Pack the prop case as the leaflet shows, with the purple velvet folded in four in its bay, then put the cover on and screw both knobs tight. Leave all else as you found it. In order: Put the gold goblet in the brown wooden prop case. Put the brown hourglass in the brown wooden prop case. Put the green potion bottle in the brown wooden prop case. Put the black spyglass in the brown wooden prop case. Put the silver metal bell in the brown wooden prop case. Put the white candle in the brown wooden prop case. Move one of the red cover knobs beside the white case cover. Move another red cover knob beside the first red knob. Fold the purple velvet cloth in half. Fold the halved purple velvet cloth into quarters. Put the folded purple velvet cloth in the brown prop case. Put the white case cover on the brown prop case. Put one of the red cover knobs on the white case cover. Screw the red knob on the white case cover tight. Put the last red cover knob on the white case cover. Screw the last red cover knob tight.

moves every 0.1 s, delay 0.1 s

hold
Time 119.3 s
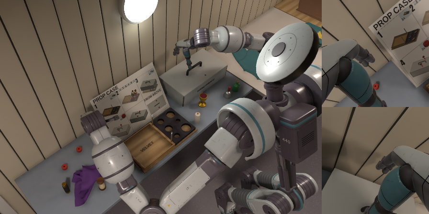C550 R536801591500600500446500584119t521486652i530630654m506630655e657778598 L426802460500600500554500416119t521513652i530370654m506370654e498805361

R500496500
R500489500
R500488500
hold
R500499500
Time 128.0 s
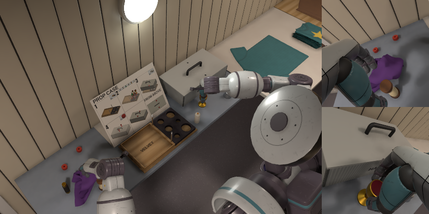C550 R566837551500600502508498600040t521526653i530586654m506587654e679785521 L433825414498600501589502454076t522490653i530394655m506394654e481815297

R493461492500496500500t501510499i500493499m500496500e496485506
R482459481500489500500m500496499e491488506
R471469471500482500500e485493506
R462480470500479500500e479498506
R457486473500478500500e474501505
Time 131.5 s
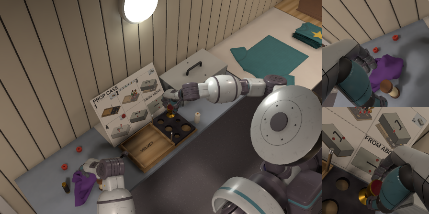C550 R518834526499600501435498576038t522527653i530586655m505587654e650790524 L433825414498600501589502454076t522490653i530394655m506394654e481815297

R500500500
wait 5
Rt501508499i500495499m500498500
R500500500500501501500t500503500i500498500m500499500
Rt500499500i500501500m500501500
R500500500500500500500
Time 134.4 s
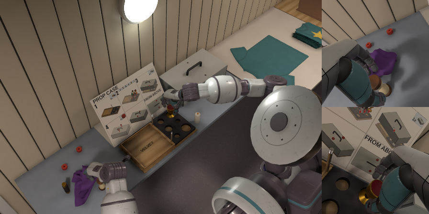C550 R518834525499600501435498576055t521520654i530595655m505596654e650790524 L434837416498600501589502454056t522480653i530404655m506403655e485820297

Lt501483498i500511499m500505499
Lt500499500i500501500m500501500
L499500499t500498500i500501500m500502500
Lt499506501i500496501m500499501
Li500498500
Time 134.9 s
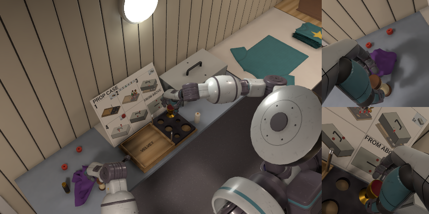C550 R518834525499600501435498576055t521520654i530595655m505596654e650790524 L434838416498600501589502454046t522475653i530409655m506407654e486820297

hold
hold
Lt500495500i500505500m500504500
L500500500500501500500t500494500m500506500
Li500505500
L500500500500499500500t500495500i500505500m500506500
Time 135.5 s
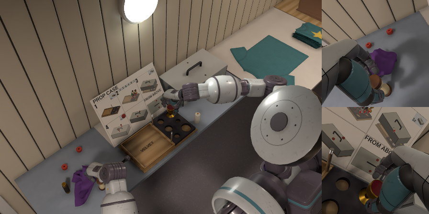C550 R518834525499600501435498576055t521520654i530595655m505596654e650790524 L434838416498600501589502454040t521472653i530412655m506411655e486820297

Lt500496500i500505500m500506500
L500500500t500496500i500505500m500506500
Lt500495500i500505500m500506500
Lt500500499i500502500m500506500
Lt500497499m500501499
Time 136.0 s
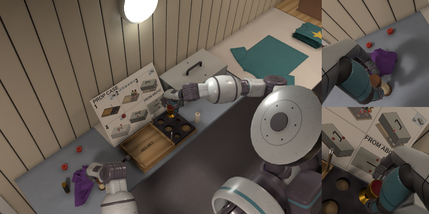C550 R518834525499600501435498576055t521520654i530595655m505596654e650790524 L434837416498600501589502455030t522468654i530417655m506418655e486820297

Lt500493498i500504499m500501498
R501498501t500501500i500499500m501499500 L501497501t500490498
R506483505 L504479506500501500500i500504499m500502499
R515469511501502500500 L510462514500503500500i500505499m500503500
R530474522501505500500m500499500 L522464529500505500500m500504499
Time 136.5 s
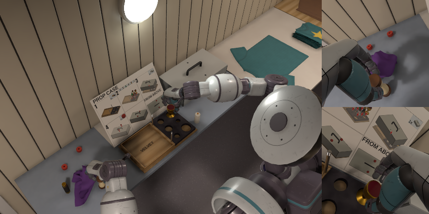C550 R519829527498600502436498576054t521521654i530595655m506595654e651789524 L435832418498600501589502454029t521467653i530418655m506418654e484820298

R542489531500506500500e540486501 L533478543500507500500t501492499
R548497536499507500500e547485499 L538485551500508500500t501490498i500506498
R549497535500508500500e547485497 L538485552499508500500
R551499531500508500500e547486494 L538485551499508500500t501489498i500507498
R552499528500507500500e548485491 L538485550500508500500
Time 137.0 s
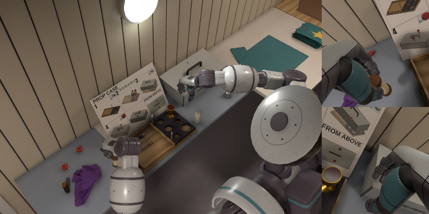C550 R542824544499600503446497584053t521521654i530595655m506594654e671781524 L452820442498600501582502442028t521467653i530418654m505419655e479822322

R553499526500507500500e548484489 L538485550501507499500
R554500525500508500500e547482488 L538485551501508499500
R554501525500508500500e545481486 L538486551500508500500
R554501525500507500500e544479484 L537485550500508500500
R554500525500507500500 L537485550501508500500
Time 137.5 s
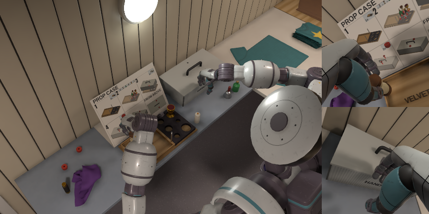C550 R571824558498600503458497591053t521521654i530595655m506594654e696772519 L473812469499600501573502431028t521467653i530418654m505419655e479822352

R554501525500508500500 L538486550501508500500
R554500526500508500500 L538485551500508500500
R554500525500507500500 L538485550500508500500e511486552
R554500525500507500500 L537485550501508500500e513485549
R554500525501508500500 L536487548501507500500e516486546
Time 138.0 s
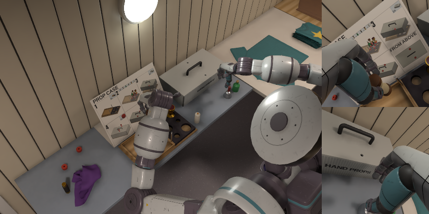C550 R600824572499600503471496596053t521521654i530595655m506594654e717760509 L493804497499600501562501421028t521467653i530418654m505419655e484817382

R554500525501508501500 L531498541501506500500e516492534
R551501523500507500500 L524515532501505500500e506494516
R532500514500504500500 L512537518e498503494
L503552505e499516480
L499552499
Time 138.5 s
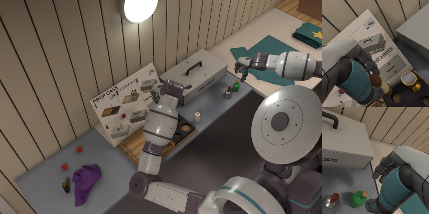C550 R624824583498600504481496598053t521521654i530595655m506594654e729749500 L505812514498600501555502416028t521467653i530418654m505419655e488812396

L498538498
L499520499
hold
hold
R500500500
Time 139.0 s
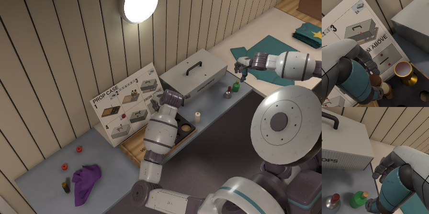C550 R623824583498600504481495598053t521521654i530595655m506594654e729749500 L505826514499600502555502416028t521467653i530418654m505419655e490820390

hold
L500500500
L501501499
L502502498t502489498
L502504498
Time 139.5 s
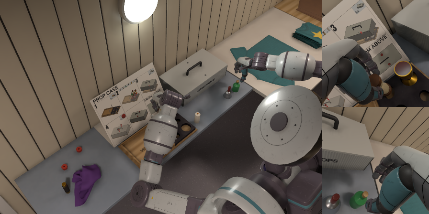C550 R623824583499600504481496598053t521521654i530595655m506594654e729749500 L505826513499600502555502416028t521467653i530418654m505419655e490820389

L501505499
L501505499
L501505499
L500506500
L500506500
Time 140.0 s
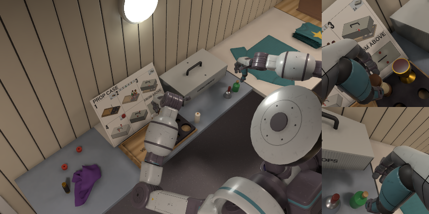C550 R623824583499600504481496598053t521521654i530595655m506594654e729749500 L506829513499600502555502416028t522467653i530418654m505419654e491821388

L500505500
L500505500
L500505500
L500505500
L500505500
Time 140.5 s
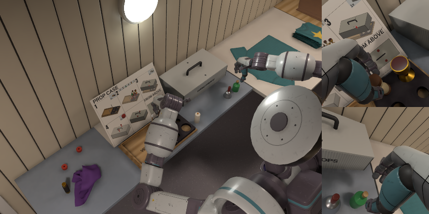C550 R623824583499600504481496598053t521521654i530595655m506594654e729749500 L506832513499600502555502416028t522467653i530418654m505419654e491823387

L500506500
L500506500
L500505500
L500504500
hold
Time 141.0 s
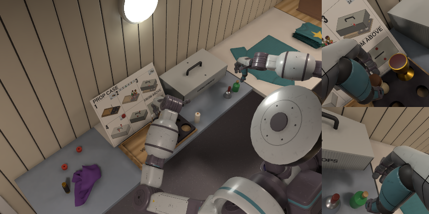C550 R623824583499600504481496598053t521521654i530595655m506594654e729749500 L506834513499600502555502416028t522467654i530418654m505419654e492824386

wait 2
L500500500500501500500t500495499i499504499m500502500
Lt500499500i500501500m500501500
Lt500501500i500499500m500499500
hold
Lt500501500i500499500m500498500
Li500499500
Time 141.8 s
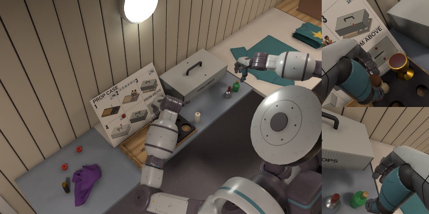C550 R623824583499600504481495598053t521521654i530595655m506594654e729749500 L506835513499600502554502416031t522469654i530417655m505418655e492824386

Lt500505500i500495500m500494500
Lt500508500i500491500m500492500
Li500491500m500492500
Li500495500
Li500499500
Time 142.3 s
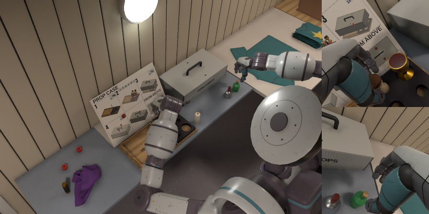C550 R623824583499600504481495598053t521521654i530595655m506594654e729749500 L506835513499600502554502416047t522476654i530407655m505409655e492824386

R499502500t500502500i500497500m500498500
R496514498t500506500i500494500m500495500
R492527496t500509500i500491500m500492500
R493530497t500506500i500494500m500495500
R498524499t500505500i500494500m500495500
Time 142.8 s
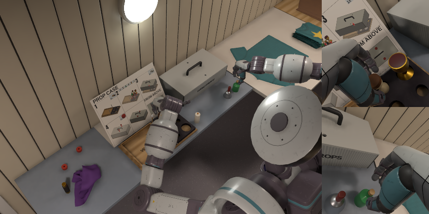C550 R621831581498600504481496598040t521527654i530587655m506588654e728751501 L506835513499600502554502416049t522477654i530407655m505408655e492824386

R500513500t500505500m500496500
Rt500503499i500497499m500499500
R500500500t500501500i500499500m500499500
Rt500501500m500499500
Ri500499500
R500500500500501500500t500505500i500495500m500495500 L500500500
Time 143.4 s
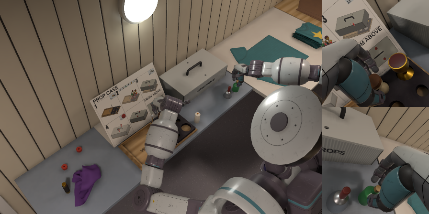C550 R620836581499600504481495598032t521532653i530583655m506585654e726753502 L506835513499600502554502416049t522477654i530407655m505408655e492824386

Rt500506500i500494500m500495500
Rm500495500
Rt500505500i500494500m500495500
R500500500500499500500t500505500i500494500m500495500
Rt500505500i500494500m500495500
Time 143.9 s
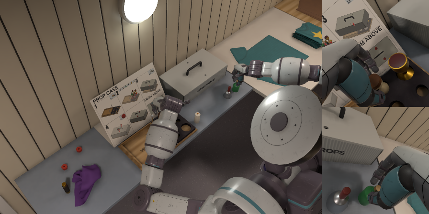C550 R621836581499600504482495598018t522538653i530576655m506578655e726753502 L506835513499600502554502416049t522477654i530407655m505408655e492824386

Rt500505500i500494500m500495500
Rt499500500i500494500m500495500
Ri500493500m500500499
Rt500506498i500497499m500499499
Rt501512497i499497498m500498499
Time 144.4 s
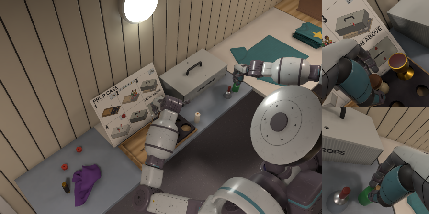C550 R620836581499600504481495598009t522540654i530568656m506573655e726753502 L506835513499600502554502416049t522477654i530407655m505408655e492824386

R500500500500501500500m500497499
Rt501509498
Ri500496498m500495498
hold
R500500500500499500500
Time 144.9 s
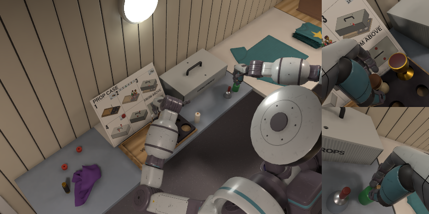C550 R621836581499600504482495598007t522544653i530568655m506574655e726753502 L506835513499600502554502416049t522477654i530407655m505408655e492824386

hold
hold
R500473500 L498477499t500498500i500502500m501502500e493489506
R499449499 L494456495e488481509
R493443494 L483459484500499500500e484483497
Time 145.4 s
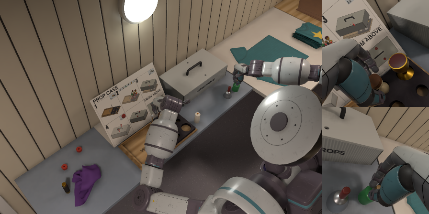C550 R620833582499600504481496598006t522544653i530568654m505574655e727752502 L506832513499600502554502416048t522477654i530408655m505408655e491823387

R483457486500499500500t500509497i500495499 L471480472e482493478
R467474476500498500500t500510497m501495498 L459493465500499500500e480498464
R455489468500497499500t500511497i500494498 L454499461500498500500e479500457
R449497463500496499500 L454503459e481500454
R449499462499496499500i499495498m500494498 L454502460500498499500e483498454
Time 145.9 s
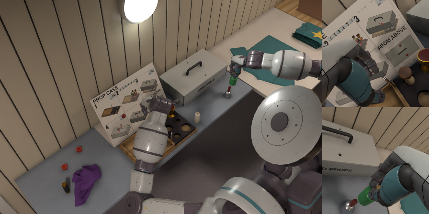C550 R608813572498600505479495598006t522544653i530567655m506574655e724753504 L489820498499600502556503417045t522475654i530409655m506410655e481818374

R450498462499496500500e466522522 L454500460500498500500e484495454
R449499462500496500500e462522522 L455502459e486495453
R449499462500496500500 L454502459500499500500e488493453
R449499462500497500500 L454502459500498500500e489492454
R449498463500497500500 L454502459e491490455
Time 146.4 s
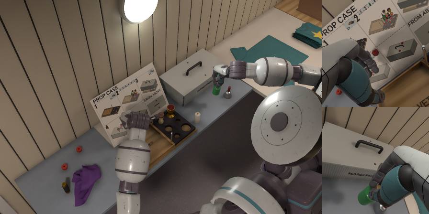C550 R581813551498600504472495596006t522544653i530567654m505574655e706765515 L465821476499600503558503418045t522475654i530409655m506410655e473816349

R449499462499496499500 L454502459499498500500
R450498462500496499500 L454501459500498500500
R450500462500496500500e442520513 L455502459
R449499462500496500500e440517511 L455502459500498500500
R449498462500496500500e438515508 L454501460
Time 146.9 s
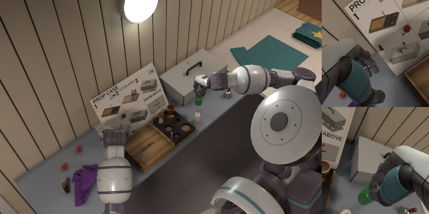C550 R554812531498600504466495594006t522544653i530567654m505573655e677778524 L440822453498600502560503420045t522475654i530409655m506410655e470810325

R449499462500497500500e437514504 L454502460500498500500
R450498463500497500500e437511501 L454501459
R450499462500496499500e437510498 L455502459500499500500
R452501464500496500500e440509494 L455502459500498500500
R461513471500497500500e455511492 L455502459
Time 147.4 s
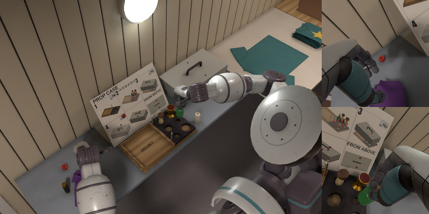C550 R527811510498600504460496591006t522544653i530567654m505573655e643785525 L416823431499600502562502422045t522475654i530409655m506410655e470802306

R473526480500498500500e473515491 L454501459501498500500
R487531490e490516493 L455501460
R496528497e501514495 L458500463500498501500
R501517500e505508498 L475501477
R501506501e504502500 L492500492
